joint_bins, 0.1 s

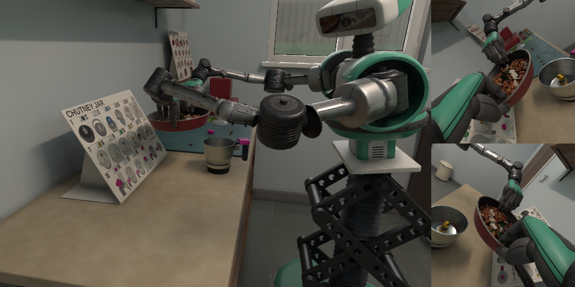R joints 84 36 -62 64 121 -71 -62, 617 -101 1002, 5 35 -93, 13 93 36, 0, tips 15 41 124, 21 53 126, 2 53 125, -12 55 122, -27 55 109. L joints 84 36 -63 64 120 -71 -62, 621 108 997, 6 -33 -94, -15 93 -34, 0, tips 16 -41 124, 22 -52 126, 4 -54 126, -12 -57 121, -27 -58 109. Torso joints 224. Base. Camera 332 1004 1244, 16 -94 -32, -98 -17 3

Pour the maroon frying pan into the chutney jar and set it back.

128 128 128 128 128 128 128 0 128 128 128 128 128 128 128 128 128 128 128 128 128 128 128 128 129 128 128 128 128 128 0 128 128 128 128 128 128 128 128 128 128 128 128 128 128 128 128 128 128 128
